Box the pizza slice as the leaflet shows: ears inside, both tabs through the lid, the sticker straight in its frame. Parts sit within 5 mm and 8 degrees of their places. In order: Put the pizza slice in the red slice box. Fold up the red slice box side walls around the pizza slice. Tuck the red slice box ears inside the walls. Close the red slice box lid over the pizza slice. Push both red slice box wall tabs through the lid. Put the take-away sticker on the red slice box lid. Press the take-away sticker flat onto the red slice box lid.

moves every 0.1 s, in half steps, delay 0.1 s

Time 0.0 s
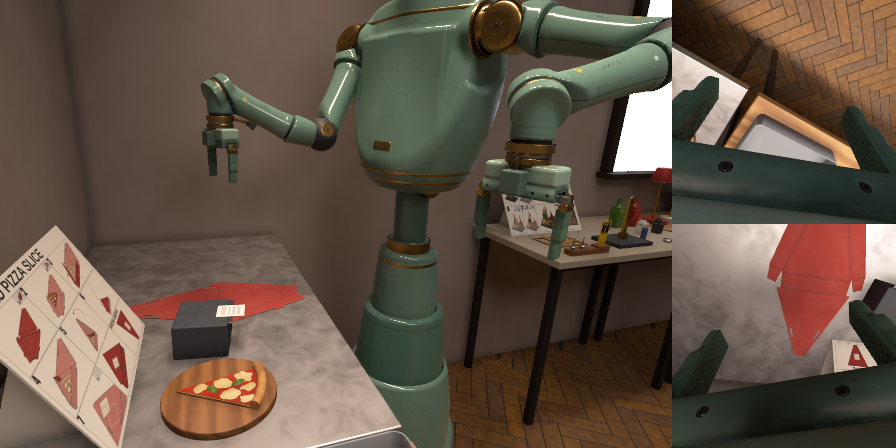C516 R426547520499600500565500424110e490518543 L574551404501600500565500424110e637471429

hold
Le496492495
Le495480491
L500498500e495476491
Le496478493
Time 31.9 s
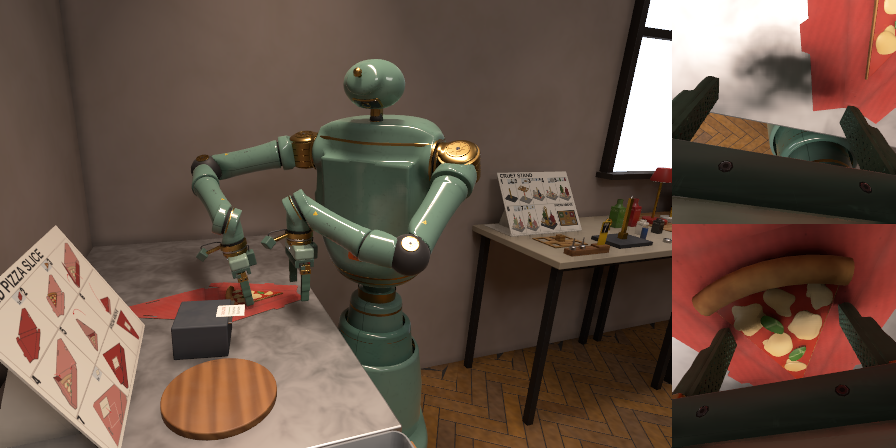C516 R444625504520598507467500594093e402548562 L480616497501600501466500594110e542577466

R497498500 L493524556502500499500
R497498500 L494526558
L493524556500500497500
L495520549
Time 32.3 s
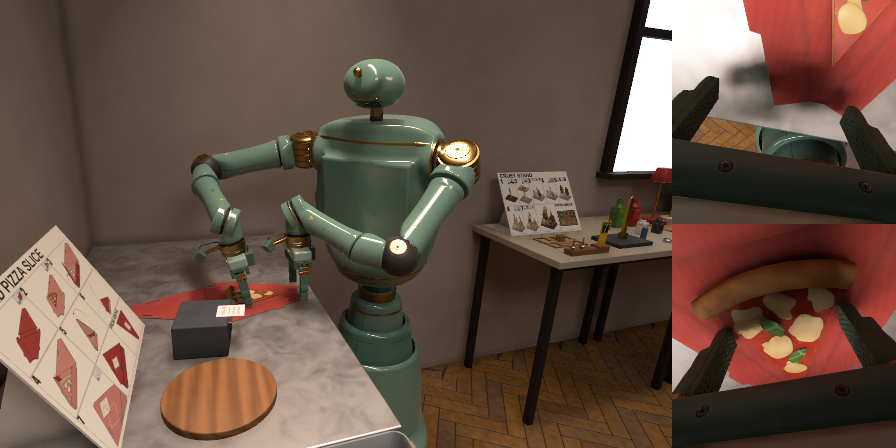C516 R443625504520598507467500594093e402548562 L478622510503600501466500594110e538581473

R500500500 L494518539
L498514523
L501510507
R500500500 L501508502
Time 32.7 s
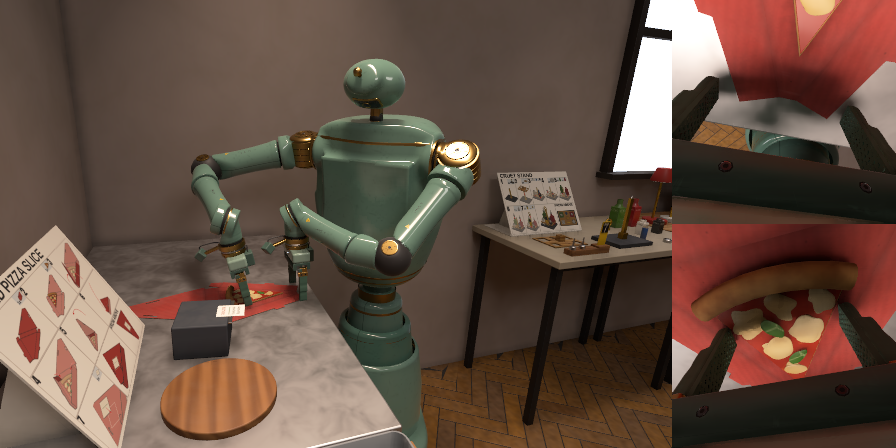C516 R443625504520598507467500594093e402548562 L478626515503600501466500594110e536583477

R500504500 L500508500
R501506502 L500508500
R501508502 L500506500e505510509
L500506500
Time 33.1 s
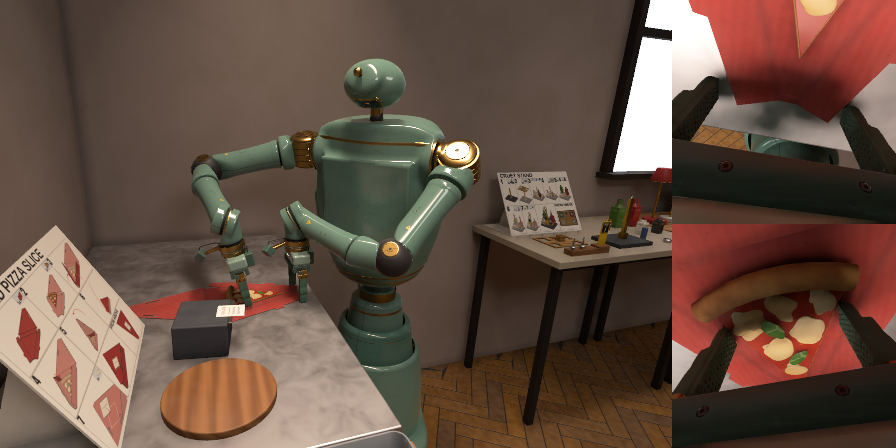C516 R443625504520598507467500594093e402548561 L478627515503600501466500594110e537584478

R501508502
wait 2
R501510502 L500504503
R501514502 L500502506
L501500507
hold
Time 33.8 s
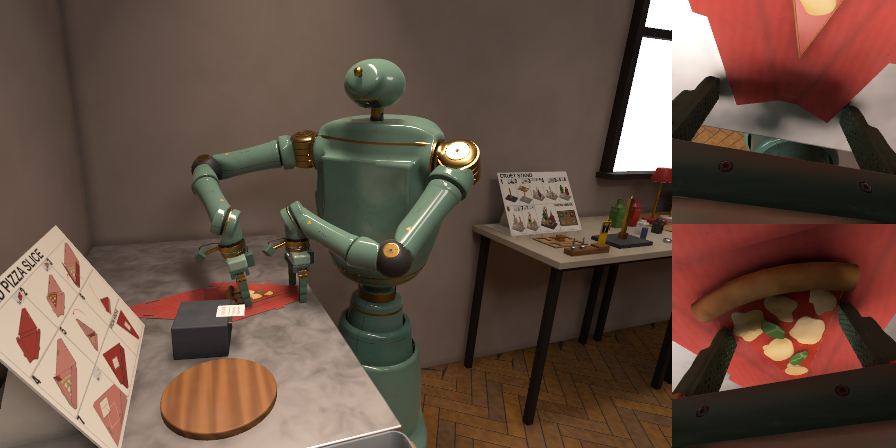C516 R443625504519598507467500594093e402549561 L478627516503600501466500594110e537584479

hold
hold
L500502500500500500493
L499504498
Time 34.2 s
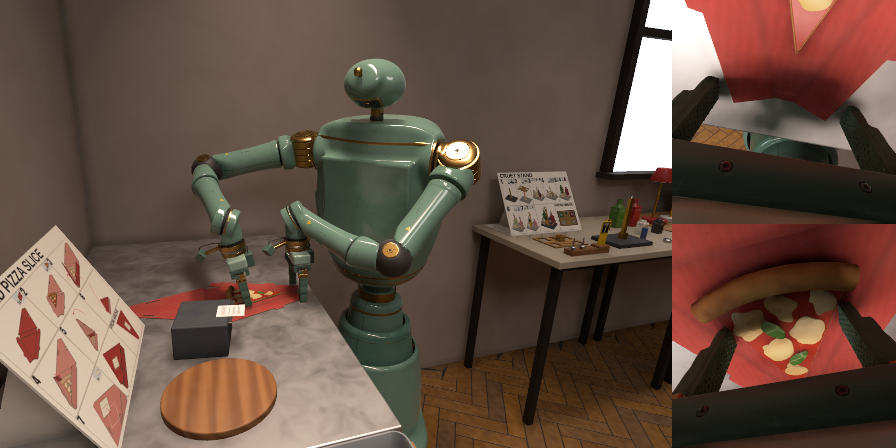C516 R443625504519598507467500594093e403549561 L478627516503600501466500594107e537584479

L499504498500500500493
hold
L499502498502500499493
L499500498
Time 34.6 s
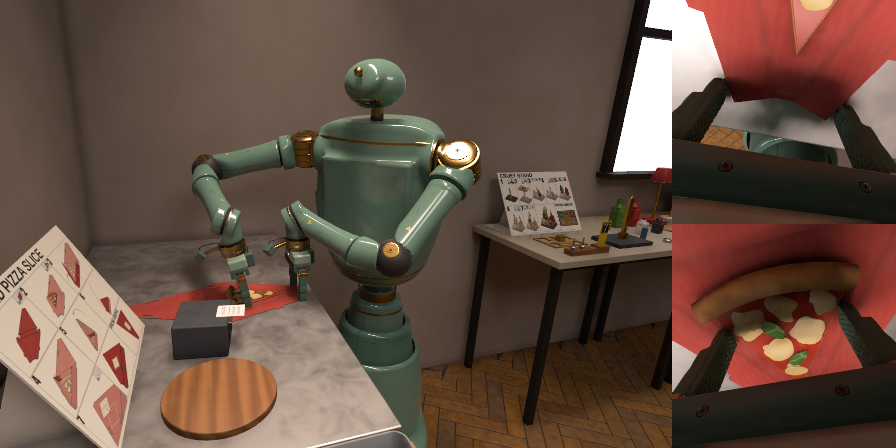C516 R443625504519598507467500594093e403549561 L478627516503600501466500594098e537584479

L497498497
L497496497
L496494498498500501493
hold
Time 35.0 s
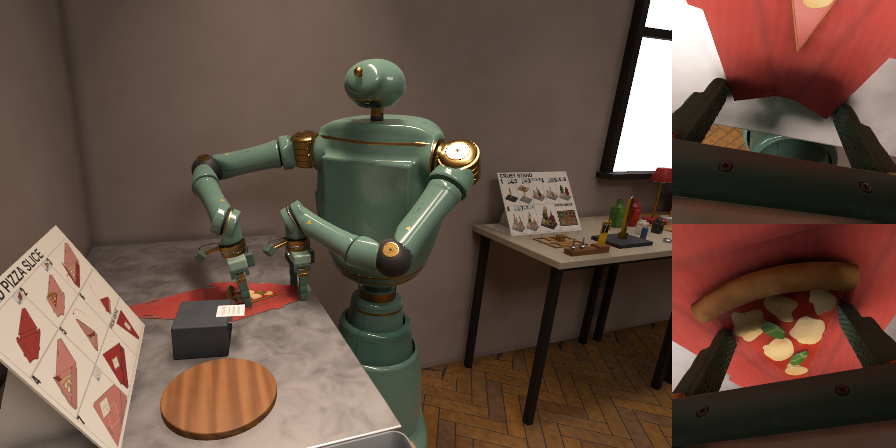C516 R443625504519598507467500594093e403549561 L478626516504600502466500594096e537584478

L495496497
L492494497
L492494497500500503493
L495496497500500503496
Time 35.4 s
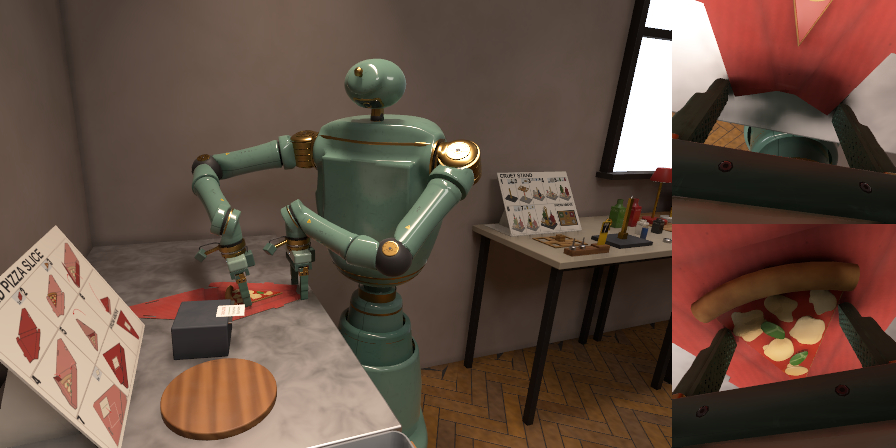C516 R443625503519598507466500594093e402548561 L478625516504600501466500594087e536583478

hold
hold
hold
R500500500500500500500
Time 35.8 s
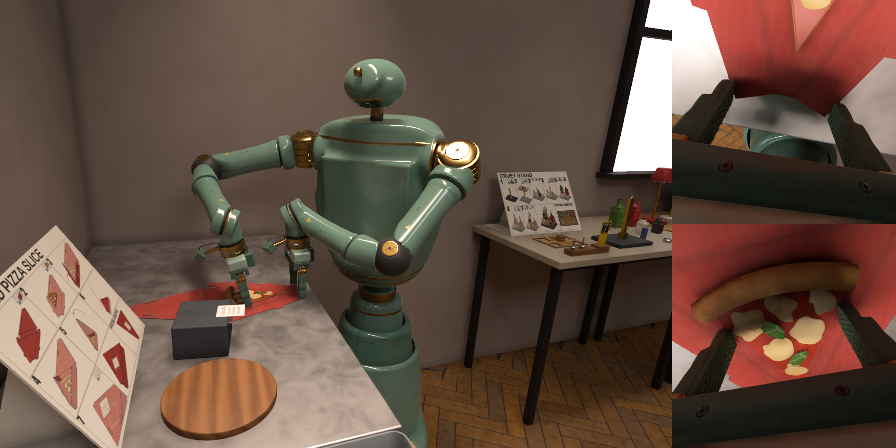C516 R443625503519598507466500594093e402548561 L478625516503600501466500594086e536583478

hold
hold
hold
hold
R500504500 L500500500500500500524
